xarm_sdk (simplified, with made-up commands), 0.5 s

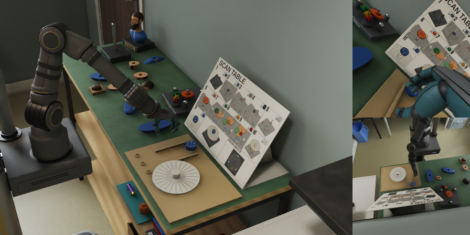R 444 -140 83, 2 3 -100, 100 -4 2, 39, tips 13 14 104, 20 65 105, 5 66 105. Base. Camera -102 -1350 1037, 36 75 -56, 90 -44 0
arm.set_servo_cartesian([444.4, -139.9, 82.7, 179.0, -1.9, 87.8])
arm.set_gripper_position(408)
arm.move_thumb(12.7, 14.1, 104.4)
arm.move_index(20.1, 65.3, 105.4)
arm.move_middle(5.2, 65.6, 105.2)
base.move(0.0, 0.0, 0.0)

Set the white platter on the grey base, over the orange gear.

arm.set_servo_cartesian([409.8, -272.0, 81.2, 179.5, -2.7, 89.5])
arm.set_gripper_position(409)
arm.move_thumb(13.0, 13.9, 104.4)
arm.move_index(20.1, 64.8, 105.4)
arm.move_middle(5.2, 65.7, 105.2)
base.move(-0.1, -0.1, 0.0)
